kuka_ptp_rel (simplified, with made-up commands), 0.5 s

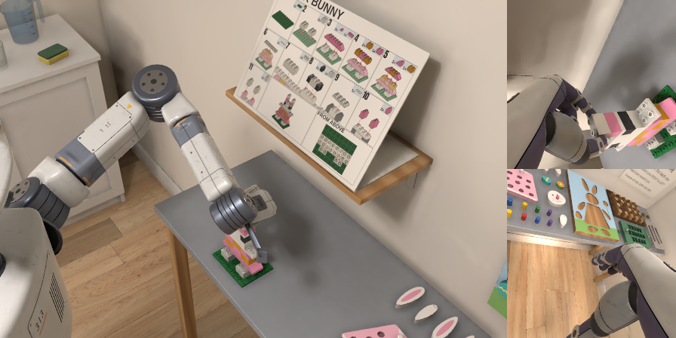R joints 68 62 -42 135 -112 102 -120, 443 -239 1027, 0 0 -100, 100 0 0, 96, tips 15 -12 123, 21 106 124, 4 106 125, -13 107 122, -28 104 102. L joints 118 42 -120 114 71 -107 86, 491 304 973, -30 46 -83, -84 -54 1, 16, tips 15 -25 124, 15 -66 125, 7 -45 63, -10 -43 56, -22 -42 51. Torso joints 622. Base. Camera 449 -612 1944, 4 75 -66, 100 -6 0

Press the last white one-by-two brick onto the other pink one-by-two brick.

R: PTP_REL {A1 -0.39, A2 0.51, A3 0.15, A4 0.37, A5 0.00, A6 -0.42, A7 0.05}
L: PTP_REL {A1 6.30, A2 -1.32, A3 -0.83, A4 2.20, A5 5.80, A6 -1.22, A7 0.66}
L: GRIP(38.0)
L: SET_thumb({thumb_x -2.0, thumb_y 27.6, thumb_z 3.2})
L: SET_index({index_x -2.2, index_y -30.9, index_z 3.8})
L: SET_middle({middle_x 0.0, middle_y 1.5, middle_z 6.1})
L: SET_ring({ring_x 0.1, ring_y 1.8, ring_z 4.2})
L: SET_little({little_x -0.1, little_y 0.9, little_z 2.9})
SET_torso({t1 1.7})
